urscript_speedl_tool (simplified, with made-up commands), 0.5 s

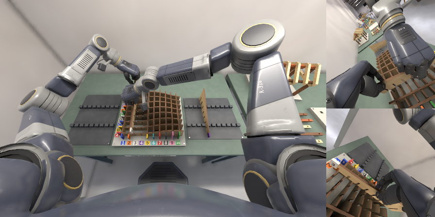R -162 485 348, -4 97 23, -100 -4 0, 1, tips 15 39 124, 24 54 125, 5 54 125, -11 43 56, -22 42 51. L -161 454 454, 0 100 -5, -100 0 -1, 0, tips 15 -38 124, 16 -53 125, 6 -45 63, -10 -42 56, -22 -42 51. Base. Head 0 57. Camera 664, 0 84 54, 100 0 0

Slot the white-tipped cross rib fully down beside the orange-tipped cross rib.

right: speedl(in_tool([0.015, 0.000, 0.065, 0.01, -0.01, 0.02]), a=5)
right: rq_move(255)
right: set_thumb([0.000, 0.000, 0.000])
right: set_index([0.000, 0.000, 0.000])
right: set_middle([0.000, 0.000, 0.000])
right: set_ring([0.000, 0.000, 0.000])
right: set_little([0.000, 0.000, 0.000])
left: speedl(in_tool([-0.003, 0.000, 0.068, 0.00, 0.00, 0.02]), a=5)
left: rq_move(255)
left: set_thumb([0.000, 0.000, 0.000])
left: set_index([0.000, 0.000, 0.000])
left: set_middle([0.000, 0.000, 0.000])
left: set_ring([0.000, 0.000, 0.000])
left: set_little([0.000, 0.000, 0.000])
set_base([0.000, 0.000, 0.000])
set_head([0.00, 0.00])
